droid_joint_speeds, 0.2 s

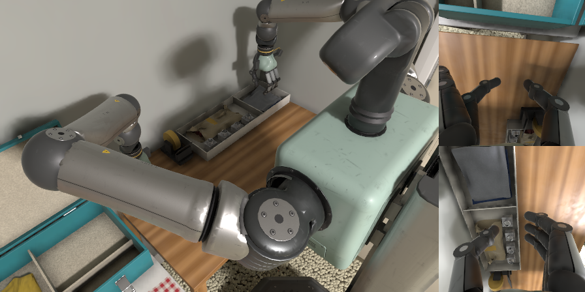R joints 114 47 -124 78 -78 19 -62, 593 -408 174, 0 0 -100, -100 -1 0, 44, tips 0 -32 145, 23 30 147, 0 30 147, -23 30 147. L joints 111 35 -123 100 -65 10 -27, 560 217 120, 6 -1 -100, 100 1 6, 39, tips 0 30 145, 23 -102 130, 0 -27 146, -23 -103 129. Torso joints 704. Base. Camera -75 471 886, 53 -49 -69, -70 -71 -3

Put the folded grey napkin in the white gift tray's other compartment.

[0.22, -0.08, -0.09, 0.49, 0.08, 0.05, 0.51, 0.61, 0.000, -0.006, 0.000, 0.000, 0.007, 0.000, 0.000, 0.007, 0.000, 0.000, 0.007, 0.000, 0.01, 0.01, 0.00, 0.00, 0.00, 0.01, 0.00, 0.69, 0.000, 0.000, 0.000, 0.000, 0.000, 0.000, 0.000, 0.000, 0.000, 0.000, 0.000, 0.000, -0.004, 0.000, 0.000, 0.00]
